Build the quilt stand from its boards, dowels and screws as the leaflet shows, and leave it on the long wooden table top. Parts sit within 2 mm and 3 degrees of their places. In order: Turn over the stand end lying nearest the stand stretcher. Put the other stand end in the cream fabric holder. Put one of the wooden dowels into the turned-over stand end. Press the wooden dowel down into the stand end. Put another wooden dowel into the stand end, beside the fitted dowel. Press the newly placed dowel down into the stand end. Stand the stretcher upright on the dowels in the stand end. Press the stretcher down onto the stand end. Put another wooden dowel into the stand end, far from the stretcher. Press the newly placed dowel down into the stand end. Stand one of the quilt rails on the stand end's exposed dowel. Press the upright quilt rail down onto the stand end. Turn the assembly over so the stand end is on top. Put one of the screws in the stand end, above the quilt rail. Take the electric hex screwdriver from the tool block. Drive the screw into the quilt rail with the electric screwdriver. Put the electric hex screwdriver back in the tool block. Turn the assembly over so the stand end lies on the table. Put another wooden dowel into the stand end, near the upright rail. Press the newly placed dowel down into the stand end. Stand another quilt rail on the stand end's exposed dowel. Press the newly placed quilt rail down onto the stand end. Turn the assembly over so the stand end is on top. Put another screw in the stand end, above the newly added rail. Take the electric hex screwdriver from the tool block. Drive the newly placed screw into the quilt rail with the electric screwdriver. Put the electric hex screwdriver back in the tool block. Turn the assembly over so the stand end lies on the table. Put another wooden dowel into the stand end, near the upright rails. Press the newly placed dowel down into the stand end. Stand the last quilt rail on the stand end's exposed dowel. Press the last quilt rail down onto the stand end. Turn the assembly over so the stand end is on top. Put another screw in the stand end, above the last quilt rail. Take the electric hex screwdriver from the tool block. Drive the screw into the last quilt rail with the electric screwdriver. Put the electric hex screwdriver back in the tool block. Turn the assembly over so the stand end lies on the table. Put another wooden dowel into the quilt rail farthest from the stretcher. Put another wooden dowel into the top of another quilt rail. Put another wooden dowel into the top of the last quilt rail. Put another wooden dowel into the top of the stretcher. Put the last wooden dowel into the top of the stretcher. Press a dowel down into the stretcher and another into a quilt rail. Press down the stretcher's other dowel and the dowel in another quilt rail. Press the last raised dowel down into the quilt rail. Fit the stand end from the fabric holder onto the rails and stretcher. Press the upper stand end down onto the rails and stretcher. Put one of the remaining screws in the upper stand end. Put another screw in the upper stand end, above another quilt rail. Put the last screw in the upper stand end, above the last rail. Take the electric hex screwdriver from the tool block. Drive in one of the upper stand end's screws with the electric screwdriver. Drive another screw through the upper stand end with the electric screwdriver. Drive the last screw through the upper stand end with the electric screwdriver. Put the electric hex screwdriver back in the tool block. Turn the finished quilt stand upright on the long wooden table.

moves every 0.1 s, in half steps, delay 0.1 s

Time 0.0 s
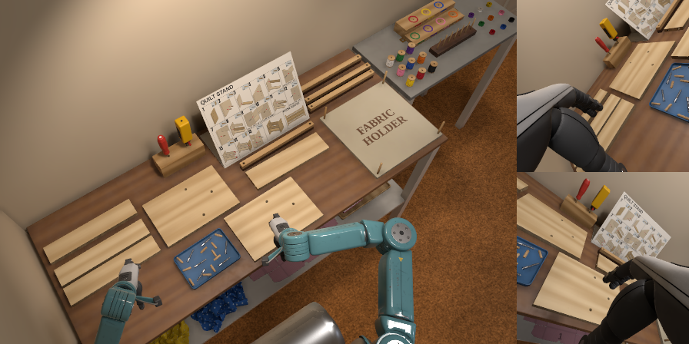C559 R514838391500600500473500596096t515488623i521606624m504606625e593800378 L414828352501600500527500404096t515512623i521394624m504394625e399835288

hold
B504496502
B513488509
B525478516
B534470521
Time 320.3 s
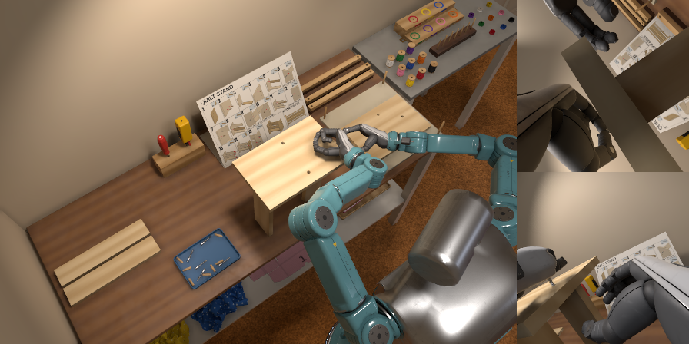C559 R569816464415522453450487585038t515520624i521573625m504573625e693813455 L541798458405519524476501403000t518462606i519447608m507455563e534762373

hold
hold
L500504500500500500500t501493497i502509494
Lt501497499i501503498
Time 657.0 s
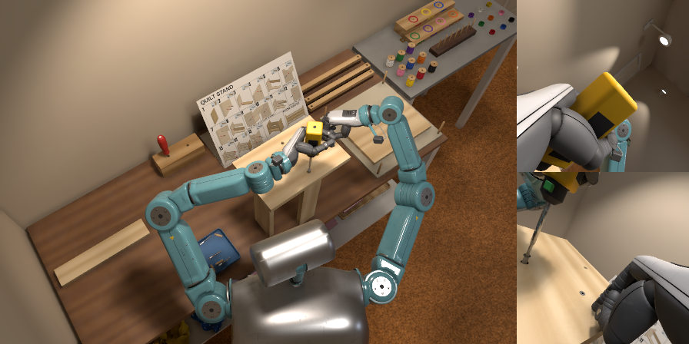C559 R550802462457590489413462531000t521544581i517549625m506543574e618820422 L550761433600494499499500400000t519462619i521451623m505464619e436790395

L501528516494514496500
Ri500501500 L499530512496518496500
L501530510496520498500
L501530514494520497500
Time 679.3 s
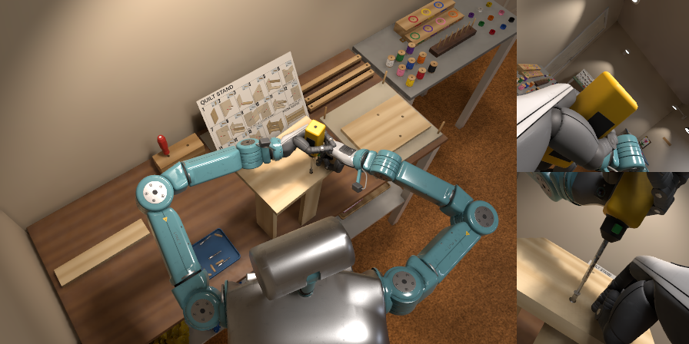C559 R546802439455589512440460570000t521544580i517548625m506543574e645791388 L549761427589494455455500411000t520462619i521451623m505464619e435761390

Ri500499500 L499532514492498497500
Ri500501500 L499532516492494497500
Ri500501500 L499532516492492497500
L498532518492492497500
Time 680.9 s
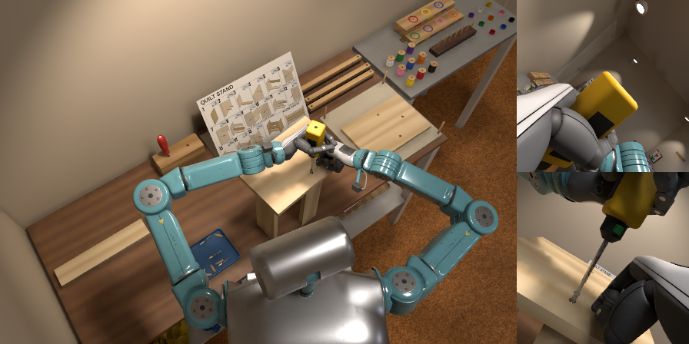C559 R546802439455589512440460570000t521544580i517549625m506543574e645791388 L550761428593494465465500406000t520462619i521451623m505464619e432769392

hold
Ri500498499
hold
Ri500498499
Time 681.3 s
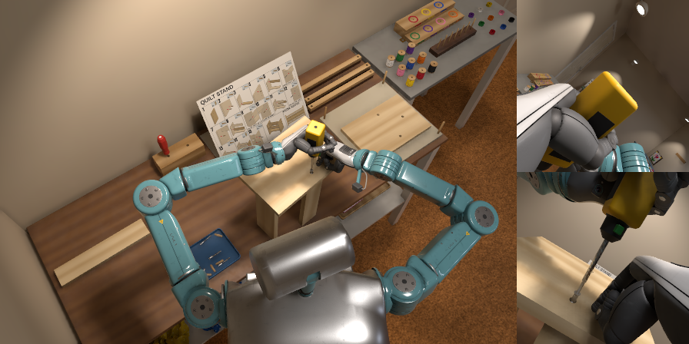C559 R546802439455589512440460570000t521544580i517548625m506543574e645791388 L550761429594494465465500406000t520462619i521451623m505464619e432771392

Ri500499499
Ri500501500
hold
Ri500496499
R497524506496500498500i500501500
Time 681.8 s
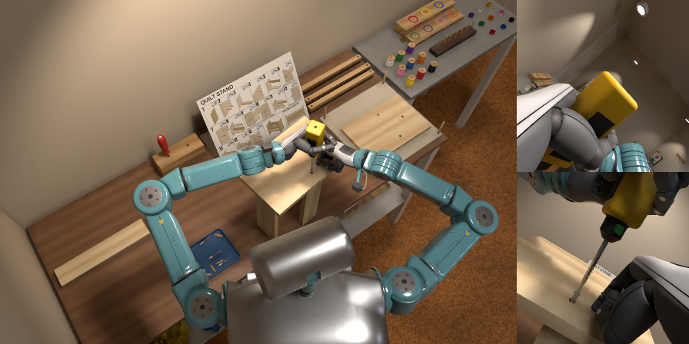C559 R546802439455589512440460570000t521544580i517549624m506543574e645791388 L550761429594494466466500406000t520462619i521451623m505464619e432771392

R497520506i501494498 L497532516
R500514504498500498500i500496498
R500506502500500500500i501493497
R502502502i501495498
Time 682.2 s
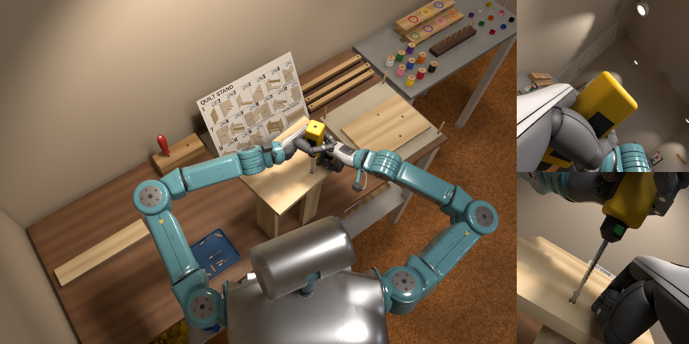C559 R546801439455589513440460569000t521544580i517548624m506543574e645791388 L550761429594493466466500406000t520462619i521451623m505464619e432771392

R502496504i501492497 L499532512494498497500
R499488508498498500500i500497499
R499484514500496500500i500502501
R502486526500488500500i499506503
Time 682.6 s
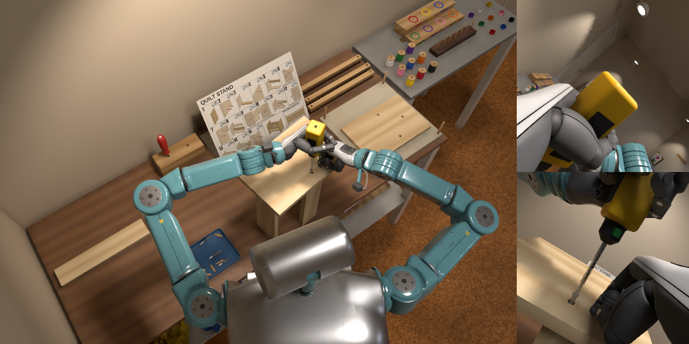C559 R546800439455589512440460569000t521544580i518541622m506543574e645790389 L550761429594494466466500406000t520462619i521451623m505464619e432771392

R507490541500480500500
R507494555498472500500i499503501
R506500565498466498500
R506502571500464500500
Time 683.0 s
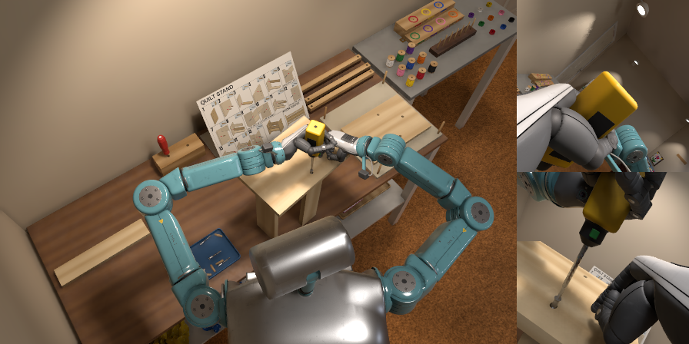C559 R547797447454589504429461559000t521544580i517547624m506543574e639792394 L550761429594494466466500406000t520462619i521451623m505464619e432772392

R506504571502464500500
R507508561502468500500
R504514547500476500500
R503516530500484500500
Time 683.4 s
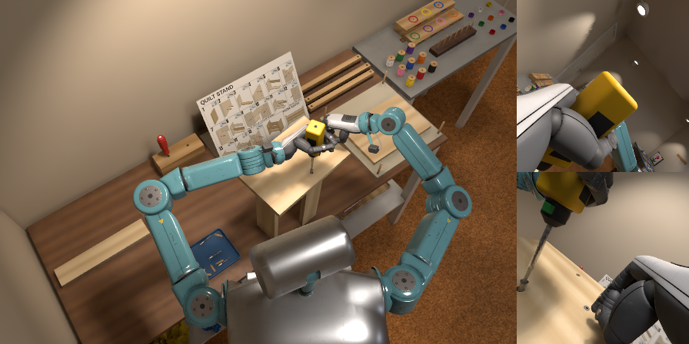C559 R548798459454589493417460540000t521544580i517547624m506543574e627794403 L550761429594494466466500406000t520462619i521451623m505464619e432771392

R502516520
R501512512
R499508506500500498500
R500504504
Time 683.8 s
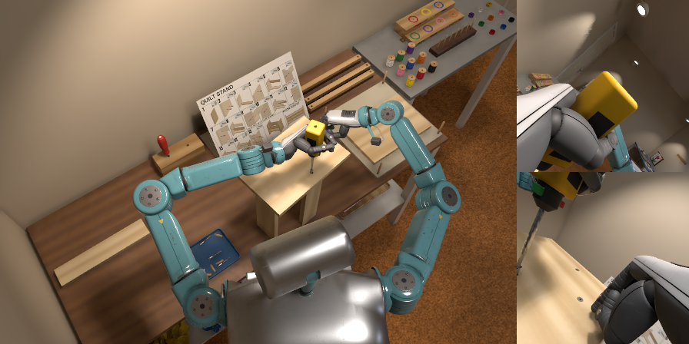C559 R548800462454589491415460535000t521544580i517547624m506543574e625794404 L550761429594494466466500406000t520462619i521451623m505464619e432771392

R500502504500500500500
hold
R499504506
R497508506
R493512507
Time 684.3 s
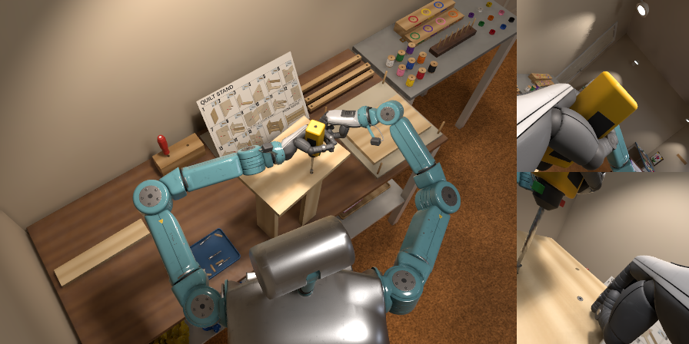C559 R548800462455589491415460535000t521544580i517547624m506543574e625794404 L550761429594494466466500406000t520462619i521451623m505464619e432771392

R496514506e502498500
R497514506
R502516504i500502501
R499520506
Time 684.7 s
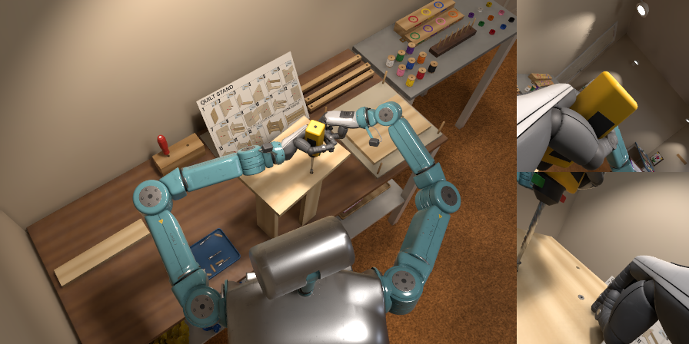C559 R548802462454588491415460535000t521544580i517548624m506543574e625794404 L550761429594494466466500406000t520462619i521451623m505464619e432772392

R499522506
R497524506i500499500
hold
hold
hold
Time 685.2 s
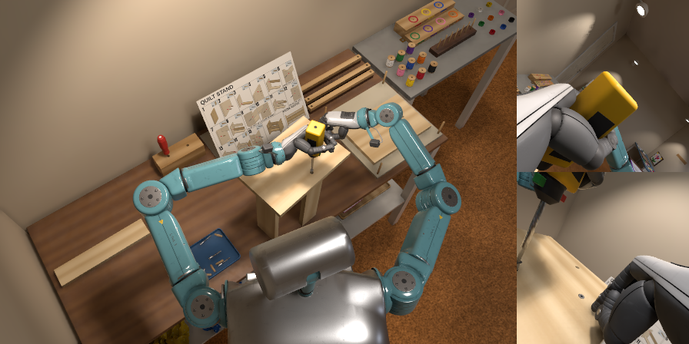C559 R548802462453588492416459535000t521544580i517549625m506543574e625795404 L550761429594494466466501406000t520462619i521451623m505464619e432772392

hold
R497526506i500498499
R497530506
Ri500497499
Ri499500500
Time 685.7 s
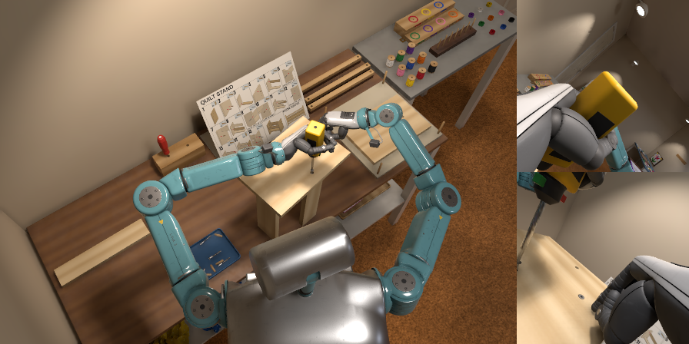C559 R548802462453588492416458535000t521544580i517549625m506543574e625795404 L550761428594493466466501406000t520462619i521451623m505464619e432772392

Ri500499500
Ri500497499
hold
hold
Ri500496499
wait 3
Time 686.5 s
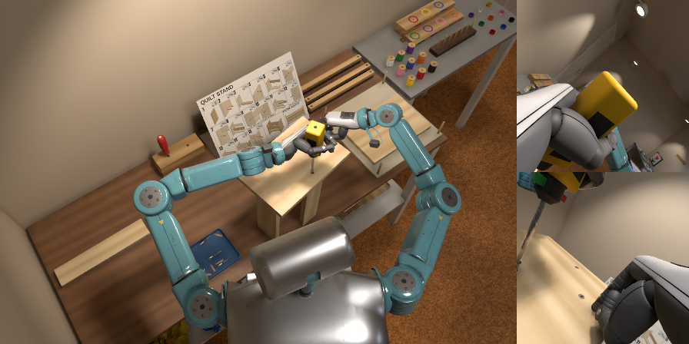C559 R548802462453588492416458535000t521544580i517549625m506543574e625795404 L550761428594493466466501406000t520462619i521451623m505464619e432772392

R503530506
R506530504i500495498
R508530505
R508528505
Ri501494498
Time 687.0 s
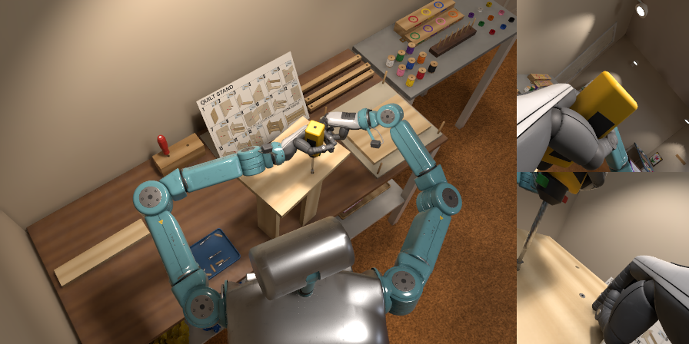C559 R549802462453588492416458534000t521544580i516553626m506543574e626795404 L550761429594493466466501406000t520462619i521451623m505464619e432772392

Ri501491497
Ri502490496
Ri502489496
R503528508i502488496
hold
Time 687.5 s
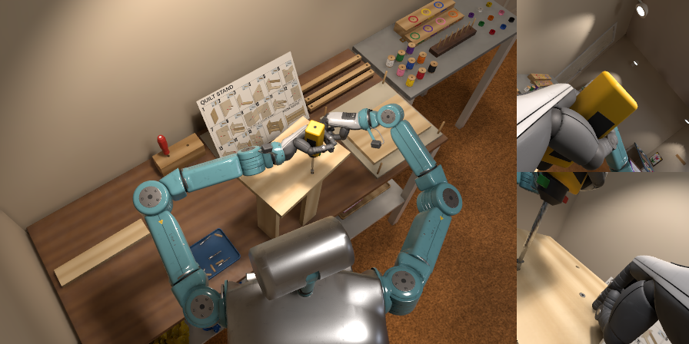C559 R549802462453588492416458534000t521544580i517552626m506543574e626795404 L550761429594493466466501406000t520462619i521451623m505464619e432772392

Ri502487495
R505528506496496496500
R507528507496492496500i502487495 L500532518492494499500
R509528507497488494500i502488495 L502532518492492499500
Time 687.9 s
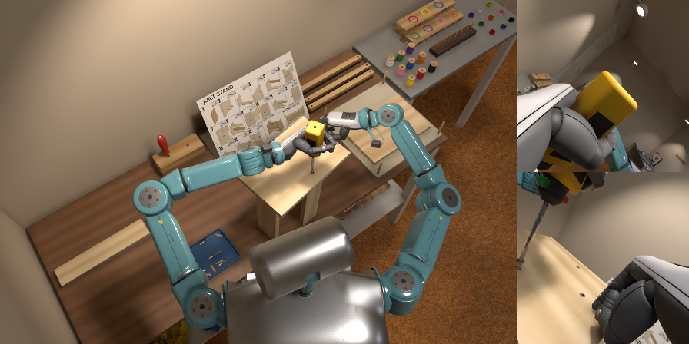C559 R549802462453588490415458532000t521544580i517553626m506543574e625795404 L550761429594493467467500406000t520462619i521451623m505464619e432774393

R511528507497486494500i502485494 L499532516494490497500
R511528507496488496500i503483494 L497532516494492497500
Ri504481493
L500532518
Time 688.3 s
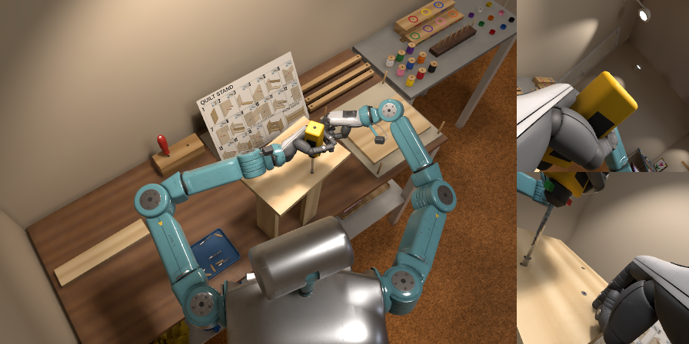C559 R550802462454588487413458526000t521544580i523551626m506543574e622795406 L550761429595493470470501405000t520462619i521451623m505464619e432779394

Ri497484493
Ri494487494
hold
hold
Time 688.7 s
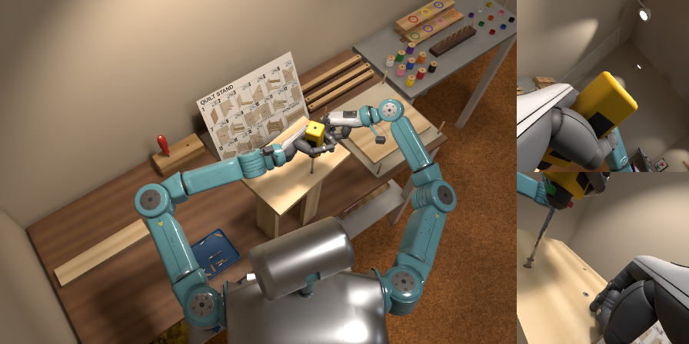C559 R550802461454588486413458525000t521544580i518546624m506543574e622795406 L550761429595493470470501405000t520462619i521451623m505464619e432779394

R507530513
R507530509i503489495 L498532520492494497500
hold
R505530508498500496500 L499532516494494497500
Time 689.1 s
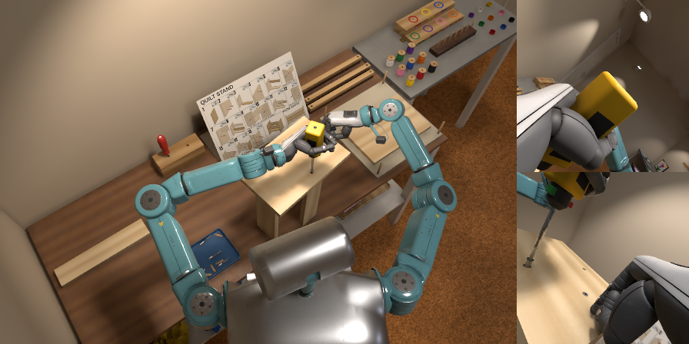C559 R550802461454588486413458526000t521544580i518544623m506543574e623795406 L550761429595493471471501404000t520462619i521451623m505464619e432780394

hold
hold
Ri502491496
hold
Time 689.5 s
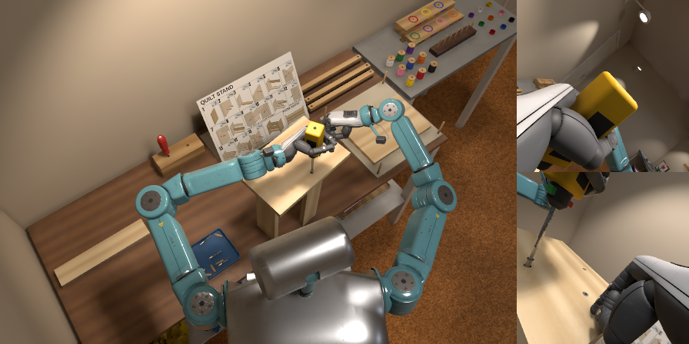C559 R550802461454588487413458525000t521544580i518544623m506543574e623795406 L550761429596493472472501404000t520462619i521451623m505464619e432782394

hold
Ri502491496 L503534512492512499500
L501534512492526499500e509406489
L491532513492532497500e523400486
Ri501492497 L489532511492534497500
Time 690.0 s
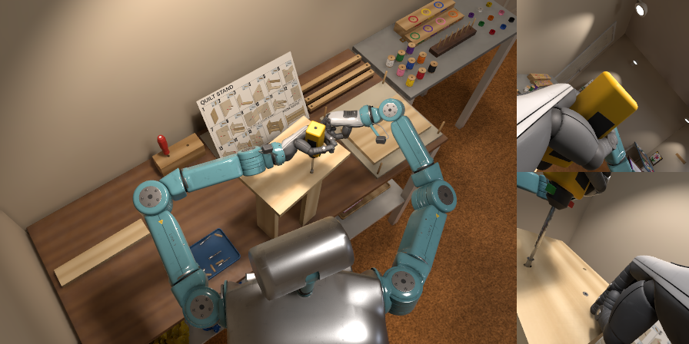C559 R550802461454588487413458525000t521544580i518544623m506543574e623795405 L550761428591494460460501408000t520462619i521451623m505464619e434762391

L489530511492536497500
L491530507492554499500
R503530508i501493497 L488530503492576501500
L482532500494582501500
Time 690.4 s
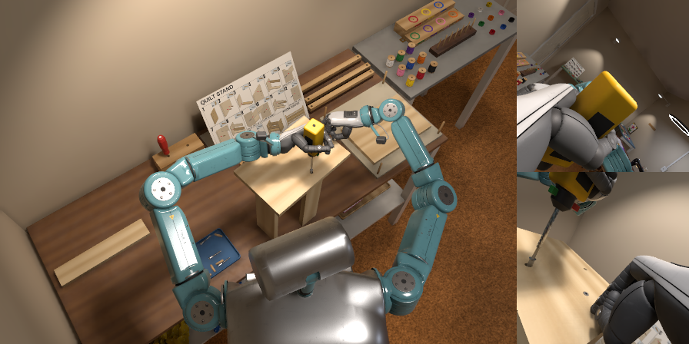C559 R550802461454588487413459525000t521543580i518544623m506543574e623795405 L547761426574493434434500425000t520462619i521451623m505463619e447756393

L482532502494574501500
Ri501493497 L486532505494564503500
Ri500494497 L489532507494546503500
hold
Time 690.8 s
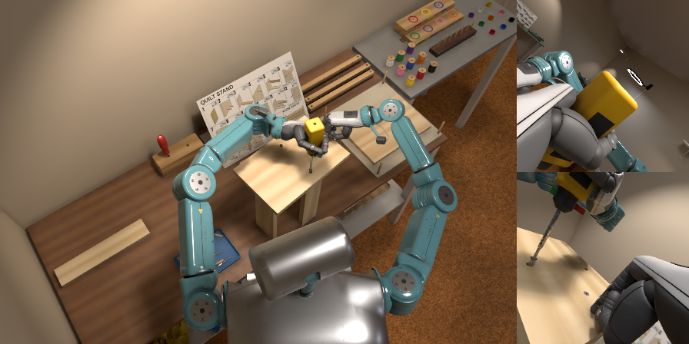C559 R551802461454588487413459525000t521543580i518544623m506543574e623795405 L543762423537493407407499463000t520462619i521451623m505463619e466765400

Ri500494498 L495530510494506501500
Ri500495498 L499532510494494501500
Ri500496498 L503532510494494503500
Ri499497499
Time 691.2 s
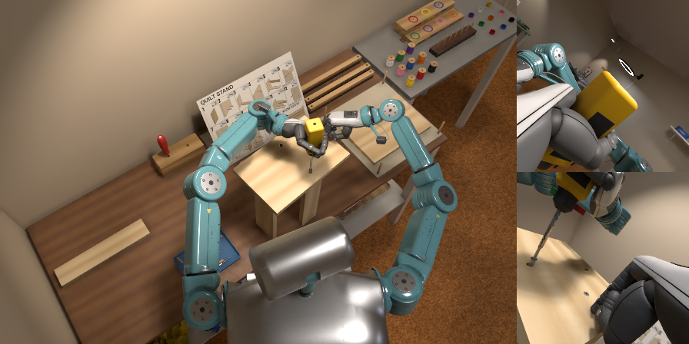C559 R551802461454588487413458525000t521544580i518545624m506543574e623795405 L542762423537494407407501463000t520462619i521451623m505463619e464764400

Ri498498499
L499530516492500503500
Ri498498499
hold
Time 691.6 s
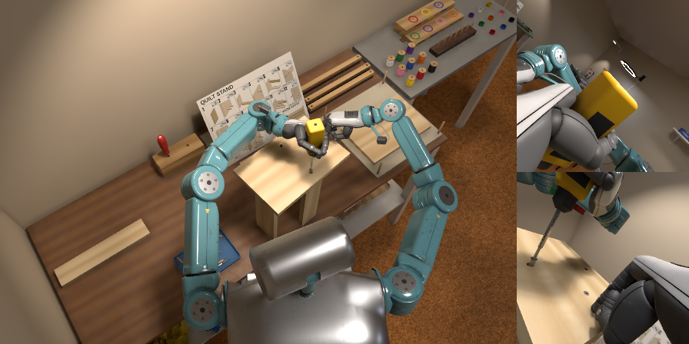C559 R551802461454588487413458525000t521544580i517547624m506543574e623795405 L543762423537494407407500463000t520462619i521451623m505463619e464764400

L497528512496500504500
L499524512497500506500
L499520514497500506500
Ri498497499 L499518514497500506500
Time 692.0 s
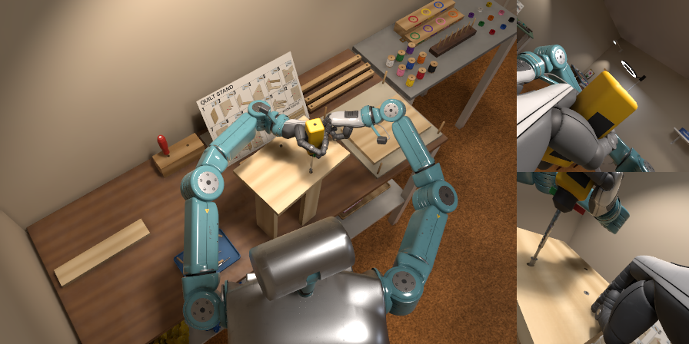C559 R551802461454588487413458525000t521544580i517548625m506543574e623795405 L543762423537495407407500463000t520462619i521451623m505463619e464764400

hold
hold
Ri498497499
hold
hold
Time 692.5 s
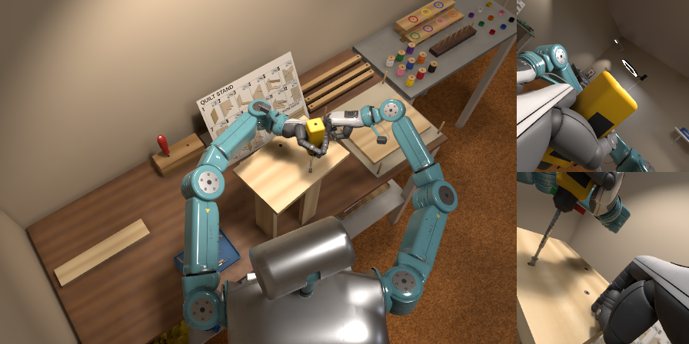C559 R551802461454588487413458525000t521544580i517548625m506543574e623795405 L543762423537495407407499463000t520462619i521451623m505463619e464764400

hold
L497514512500500504500
L497512512502500504500
L495508510504500504500
L497506510504498504500
Ri499495498 L497506512
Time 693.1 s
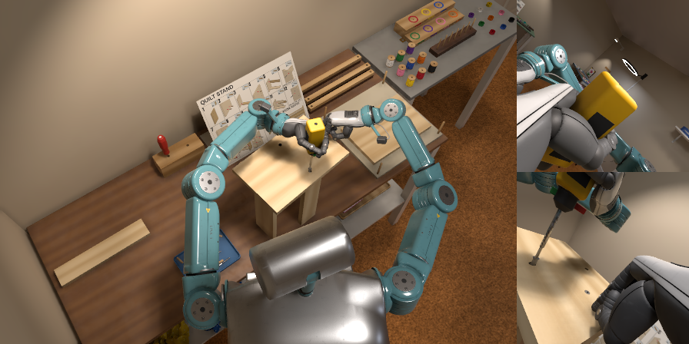C559 R551802462454588487413458525000t521544580i517550625m506543574e623795405 L543761423536496407407499464000t519462619i521451623m505463619e464763399

Ri499494498
Ri500493497 L499506510502500504500
Ri500492497
Ri500491497
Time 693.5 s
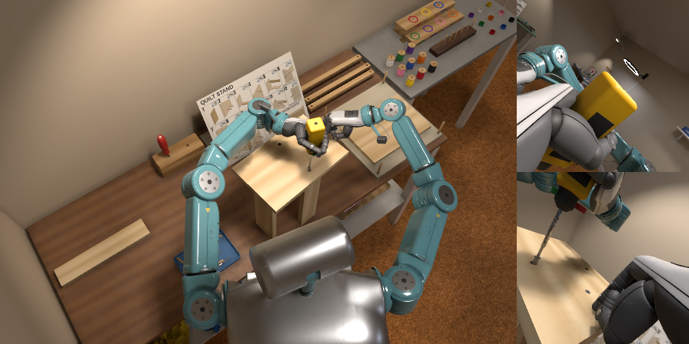C559 R551802462454588487413458525000t521544580i517551625m506543574e623795405 L543761423537496407407498464000t519462619i521451623m505463619e465763399

Ri499494498
Ri500492497
Ri500491497
hold
Ri501491496 L497502510
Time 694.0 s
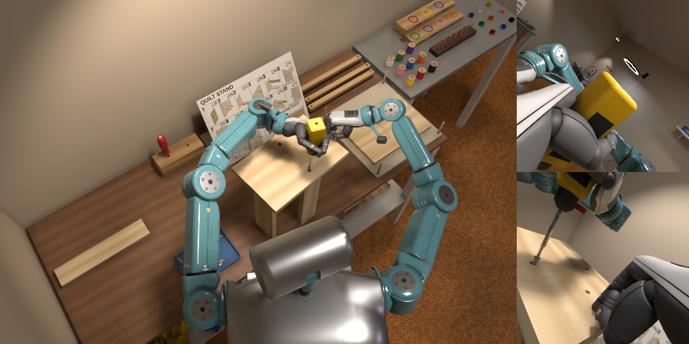C559 R551802462454588487413458525000t521544580i517549625m506543574e623795405 L543761423537496407407497464000t519462619i521451623m505463619e465763399

Ri500493497 L497502508506498503500
Ri500492497 L497500508
Ri500492497
Ri501491496 L497500510
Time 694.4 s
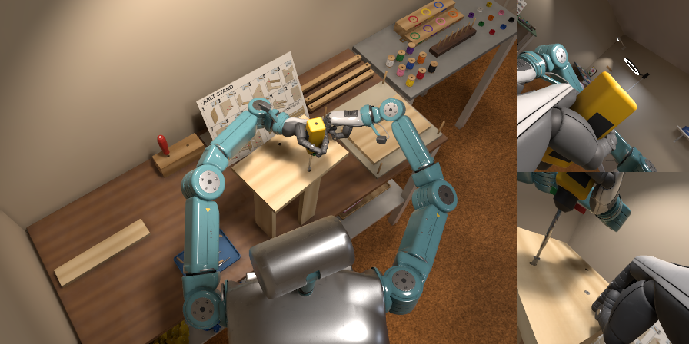C559 R551802462454588487413458525000t521544580i517550625m506543574e623795405 L543761423537496407407498463000t519462619i521451623m505463619e465763399

hold
Ri501491497 L497500508
Ri501492497
hold
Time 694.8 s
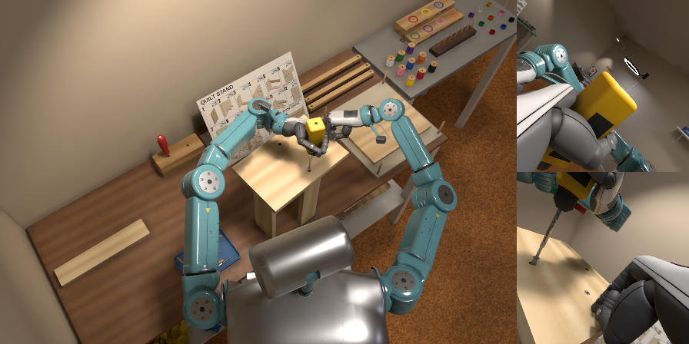C559 R551802462454588487413458525000t521544580i517548624m506543574e623795405 L543761423537496407407498463000t519462619i521451623m505463619e465763399

Ri500493497
hold
L502500504
Ri501491496 L504500500
L504502498
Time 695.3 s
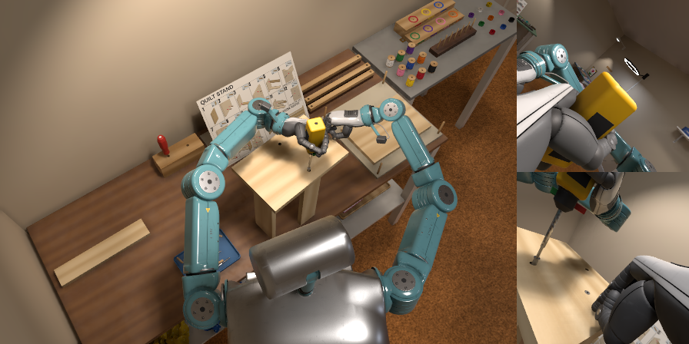C559 R551802462454588487413458525000t521544580i517549625m506543574e623795405 L543761423537496407407497463000t519462619i521451623m505463619e464763399

L504502498506500503500
Ri500494497
Ri500494498
Ri500495498
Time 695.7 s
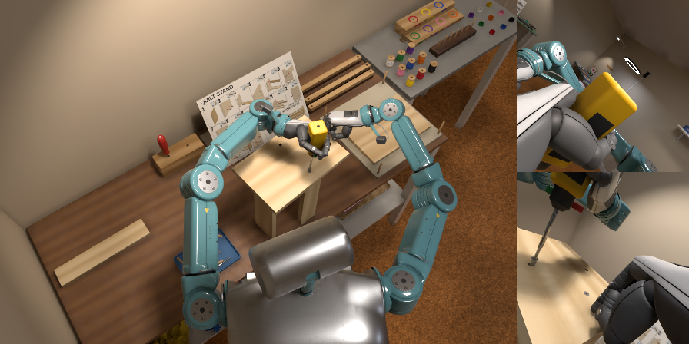C559 R551801462454588487413458525000t521544580i517547624m506543574e623795405 L544762422537497407407497463000t519462619i521451623m505463619e464762399

Ri500494498
Ri501492497
L499500506
hold
R506530504i500494498 L501500508504494500500
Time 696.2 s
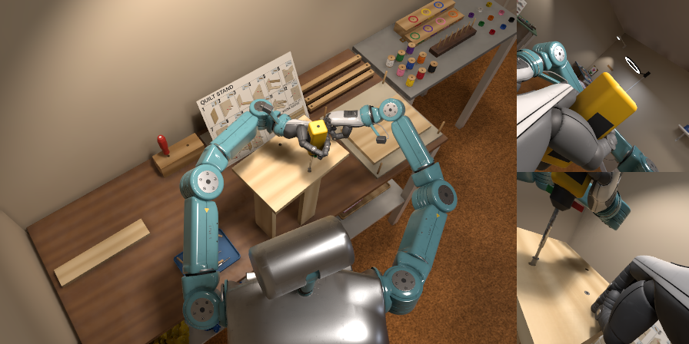C559 R551802462454588487413458525000t521544580i517547624m506543574e623795405 L544762422537498407407497463000t519462619i521451623m505463619e464762399

R508530503 L501500508504490500500t503478491
R510530501 L501500508504486500500
R510528501i500495498 L505500508504486502500
R510528503 L503500510504488502500
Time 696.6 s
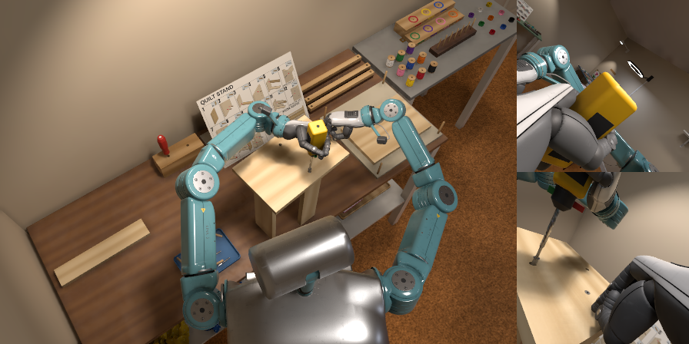C559 R551802461454588487413458525000t521544580i517548625m506543574e624795405 L545762422543497410410497457000t519462619i521451623m505463619e460760398

hold
hold
R506528504
hold
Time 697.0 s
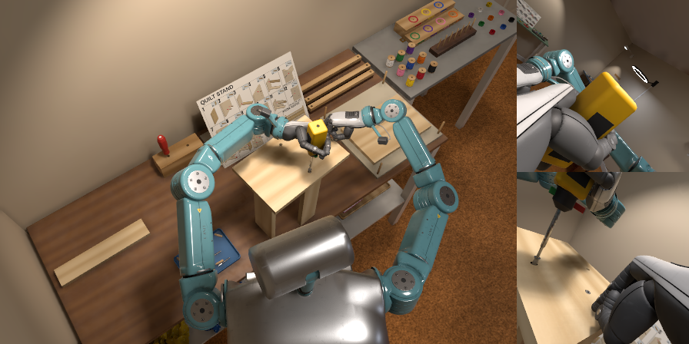C559 R552802461454588487413458525000t521544580i517549625m506543574e624795405 L545762422546497411411497454000t519462619i521451623m505463619e459759397

hold
L501500508504496502500
R508528505 L501500508504494502500
L501498508504492502500
R508528503 L501498510504492502500
hold
